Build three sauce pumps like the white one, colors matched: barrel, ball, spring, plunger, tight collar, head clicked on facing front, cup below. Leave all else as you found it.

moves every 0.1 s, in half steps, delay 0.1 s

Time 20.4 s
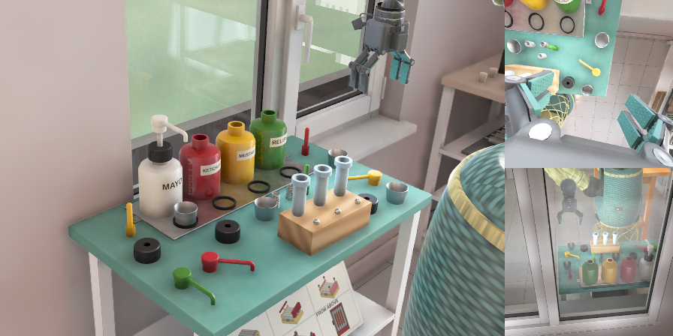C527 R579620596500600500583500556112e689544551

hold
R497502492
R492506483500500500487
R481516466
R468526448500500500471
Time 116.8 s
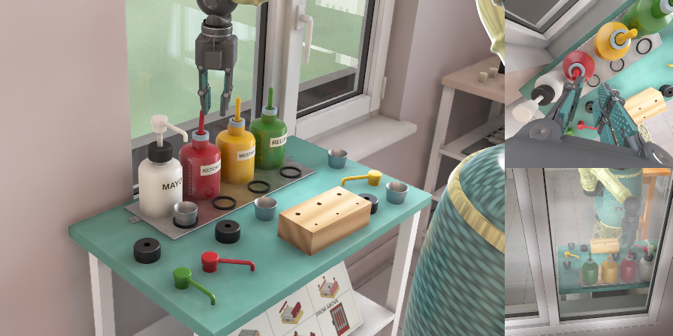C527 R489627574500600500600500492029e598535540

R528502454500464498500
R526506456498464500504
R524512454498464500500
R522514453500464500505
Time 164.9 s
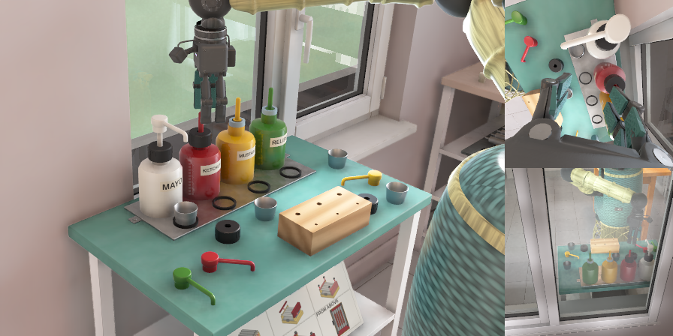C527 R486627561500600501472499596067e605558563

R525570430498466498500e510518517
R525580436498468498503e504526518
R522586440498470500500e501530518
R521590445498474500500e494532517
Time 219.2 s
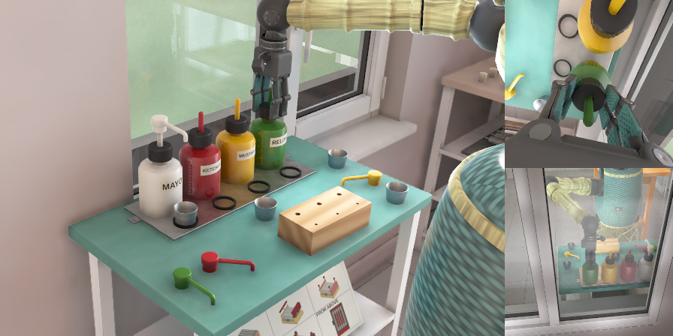C527 R519647621500600500439500579048e632579581

R496502501500610502500
R496502501500610502500e492476489
R496502501500610502500
R496502501500610502500e490474487
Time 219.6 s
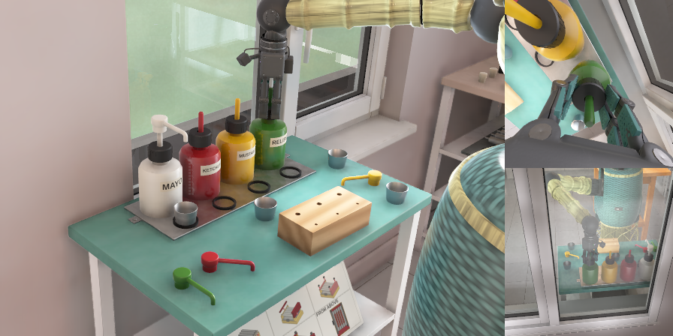C527 R519647621500600500515500599048e631574578

R496502501500610502500
R496502501500610502500e488472486
R496502501500610500500e488474486
R496504501500610500500
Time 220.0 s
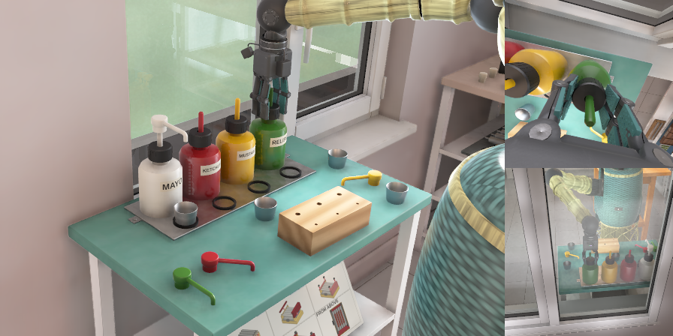C527 R519647621500600500581500558048e629568575

R496504503500612502500e485470482
R496504503502612502500
R498504502500610500500e483470478
R498504502500610500500e481472478
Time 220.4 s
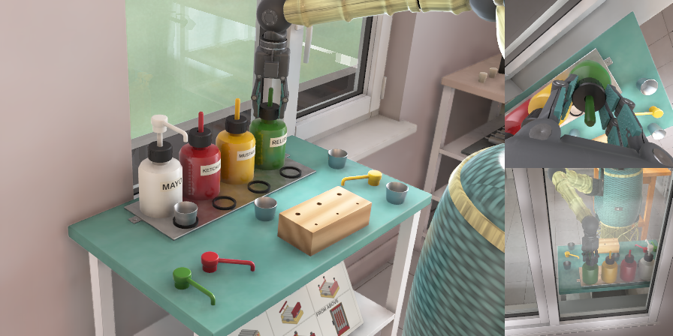C527 R519647621500600500598500482048e625561571

R498504502502610500500e481470476
R498504502502610500500
R498504502500610500500e474466471
R500504502500612500500
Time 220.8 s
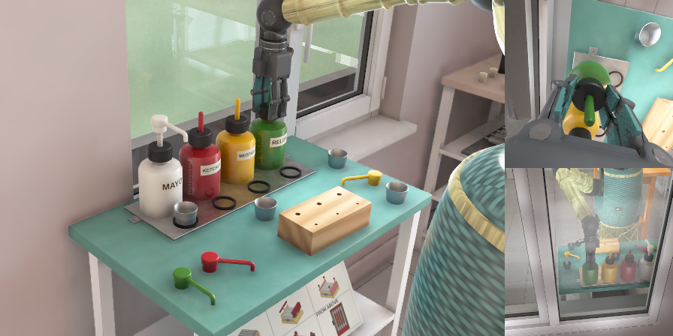C527 R519647621500600500556500417048e621555566

R500504502500612500500e469468468
R500504502500602500516
R500504502500564500500e479484483
R500502502500514498500
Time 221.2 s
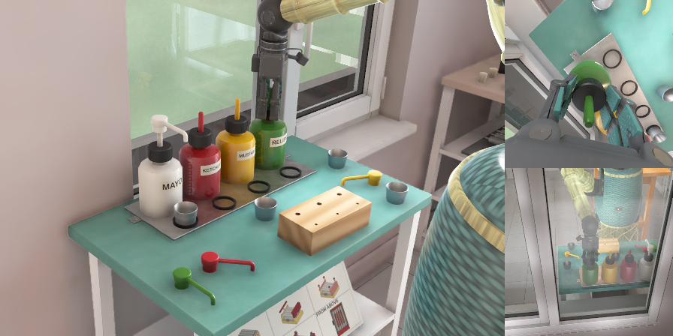C527 R519647621499600500484500401060e615548560

R500500500502458498500e514514514
R500500498502414500500
R500500500500396500500e533532532
R500498500500392500500
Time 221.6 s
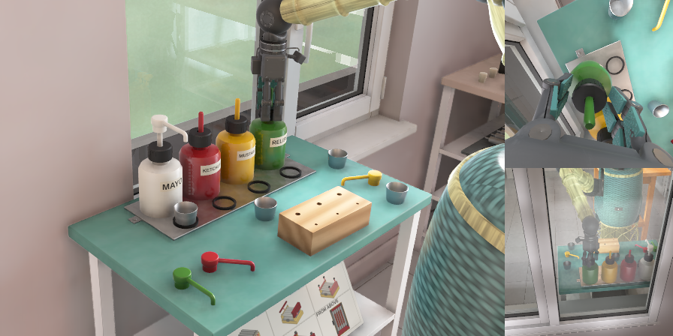C527 R519648621500600500523500403064e617550562

R500500498500392500500e528534530
R498498498500392500500
R500500500500392500500e522534527
R500500500500392500500
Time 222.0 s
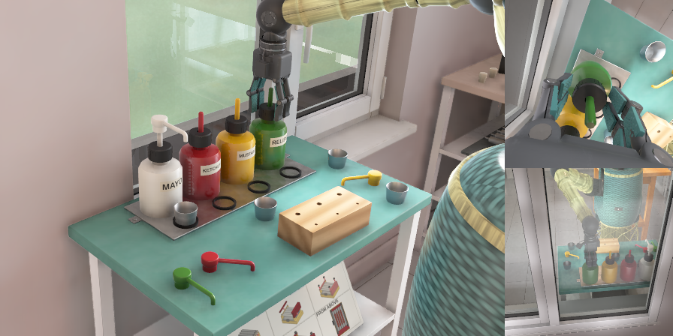C527 R519647621500600500586500449064e623557568

R500500498500392500500e519534524
R498498498500392500500
R498500500500392500500e515534520
R500500500500392500500
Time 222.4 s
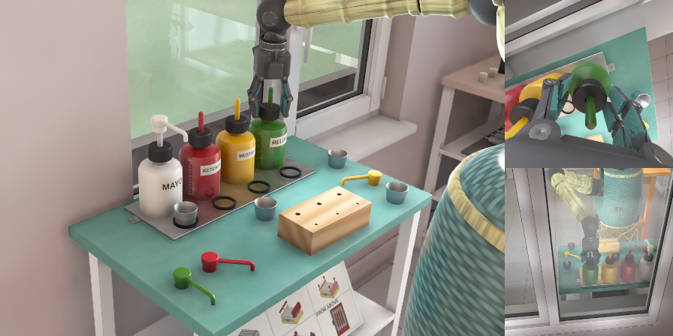C527 R519647621500600500597500526064e627564573

R500500500500392500500e515532518
R498498498502392500500
R500500498502394500500e510530517
R500500498500392500500
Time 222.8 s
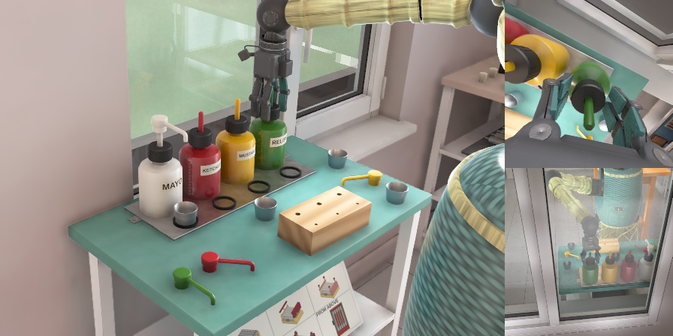C527 R519647621500600500548500588064e630570576

R500500500500392500500e508526513
R498500500500392500500e508528513
R500498498502392500500
R500500498502392500500e506526511
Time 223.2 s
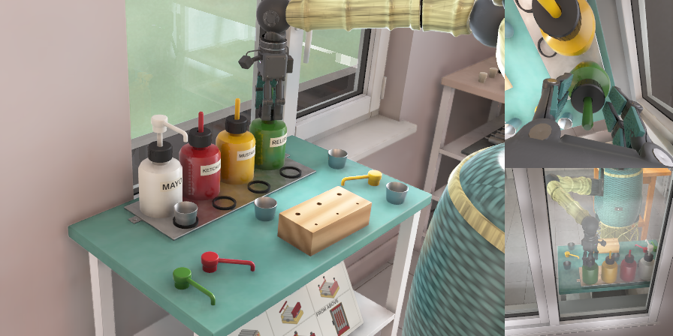C527 R519647621500600500470500596064e632576579

R500498498502392500500
R500500500500394498500e503524510
R500500500500396498500
R498500500500400500478e503522508
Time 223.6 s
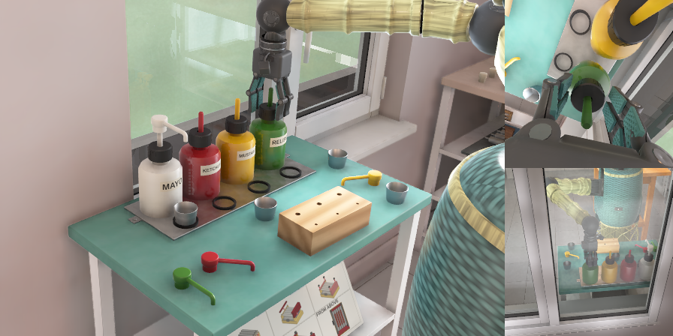C527 R519647621500600500411500546064e633581581

R498500500500436500500
hold
hold
hold
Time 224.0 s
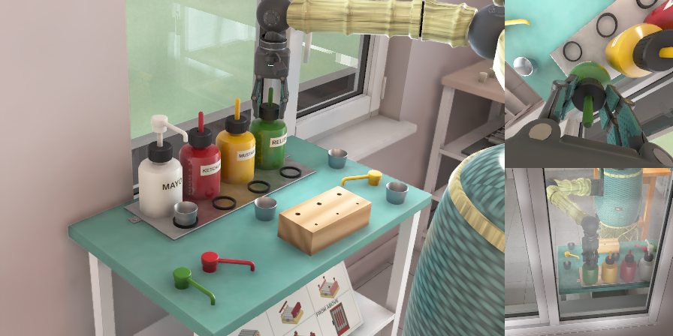C527 R519647621500600500400500510048e633584582

R496500499500544502493
R496500499500588502504e499484494
R496502499500606502500
R496502499500608502500e495480493
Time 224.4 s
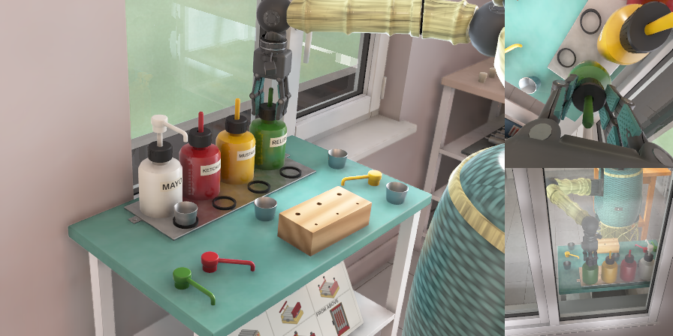C527 R519647621500600500412500548048e633582582

R496502501500610502500
R496502501500612502500e495478491
R496502501500612502500
R496502501500610502500e493476491
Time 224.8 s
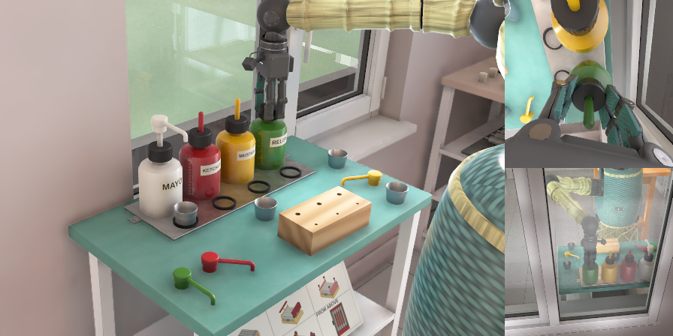C527 R519647621500600500473500596048e632577580

R496502501500610500500e492478489
R496502501500610500500
R496502501500612500500e490472485
R496502501500612500500
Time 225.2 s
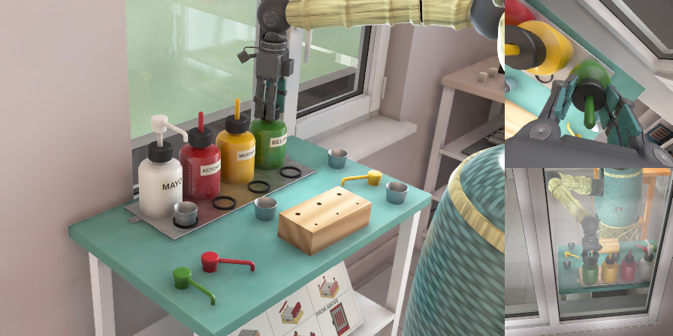C527 R519647621500600500550500587048e630572577

R496502501500610500500e488474486
R496502501500610500500
R496502503500612500500e483472482
R496502503500612500500
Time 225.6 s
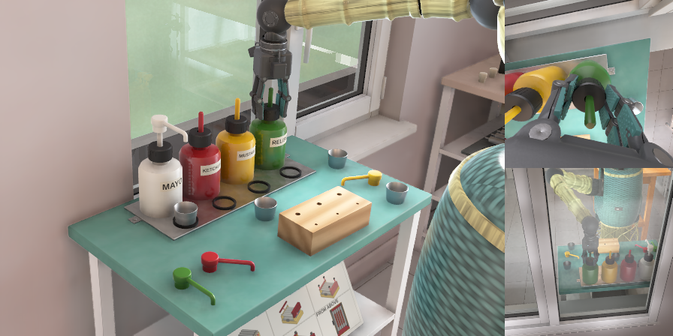C527 R519647621500600500597500524048e628566574

R498502502500610500500e481468478
R498504502500610500500e481470478
R498504502500612500500
R498504502500612500500e476468475
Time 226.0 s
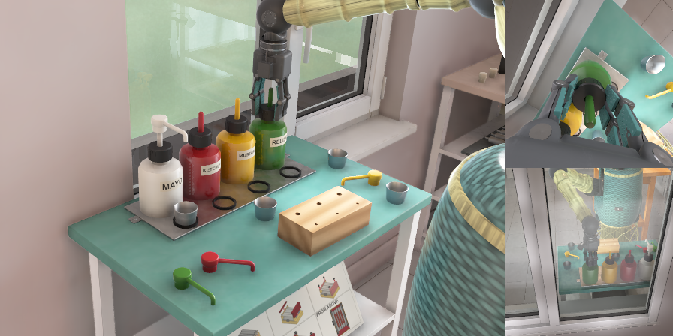C527 R519648621500600500585500447048e624559570

R498504502500612500500
R500504502500612500500e472468472
R500504502500610500500
R500504502500604500516
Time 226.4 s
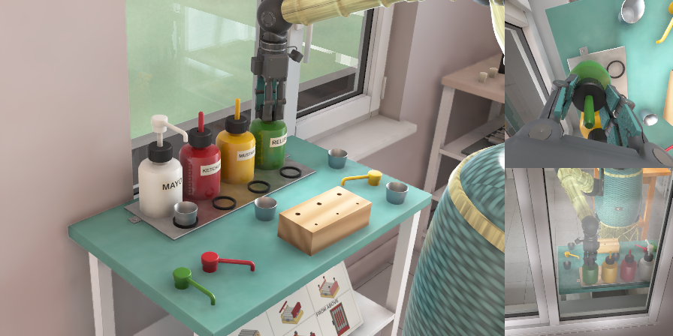C527 R519648621499600500520500402048e619552564

R500504502500568498500
R500500500500520498500
R500498500502462500500
R502498500502416500500
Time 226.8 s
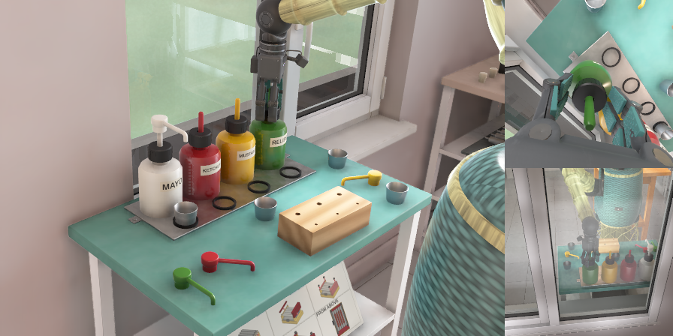C527 R519648621500600500486500401064e613548559

R500500498500394500500e535532533
R500500500500390500500
R500500500500390500500e531536532
R498498498500388500500
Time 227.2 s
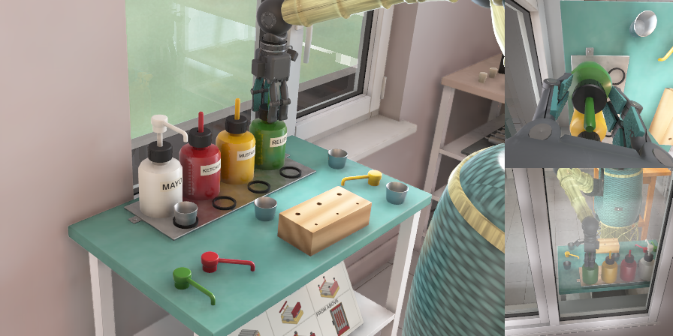C527 R519648621500600500559500419064e619553564

R500498498500388500500e526536529
R500500500500390500500
R500500500500390500500e520534526
R500500498500390500500
